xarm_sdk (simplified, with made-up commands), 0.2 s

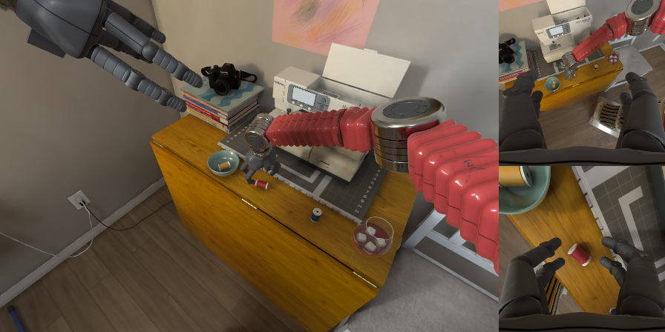R 635 -113 59, 24 -5 -97, 29 -95 13, 60, tips 18 -38 147, 18 38 146, -18 38 147, -18 -37 147. L 432 68 533, 32 -66 -68, -92 -39 -4, 126, tips 18 74 147, 18 -74 147, -18 -74 147, -18 74 147. Camera 92 -9 675, 68 -8 -73, -12 -99 0
right.set_servo_cartesian([635.3, -113.0, 58.9, 172.6, -12.3, 18.7])
right.set_gripper_position(404)
right.move_thumb(18.4, -38.1, 146.9)
right.move_index(18.4, 37.8, 146.5)
right.move_middle(-18.4, 37.9, 147.2)
right.move_ring(-18.4, -37.2, 146.9)
left.set_servo_cartesian([431.9, 67.8, 532.8, -176.2, -46.9, -69.5])
left.set_gripper_position(850)
left.move_thumb(18.4, 74.0, 146.6)
left.move_index(18.4, -74.1, 146.5)
left.move_middle(-18.4, -74.1, 146.5)
left.move_ring(-18.4, 74.1, 146.5)

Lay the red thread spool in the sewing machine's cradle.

right.set_servo_cartesian([635.6, -115.5, 58.9, 173.9, -14.4, 9.2])
right.set_gripper_position(400)
right.move_thumb(18.4, -37.4, 146.1)
right.move_index(18.4, 37.9, 146.2)
right.move_middle(-18.4, 38.3, 147.2)
right.move_ring(-18.4, -37.5, 146.9)
left.set_servo_cartesian([432.0, 67.7, 532.8, -176.1, -46.9, -69.6])
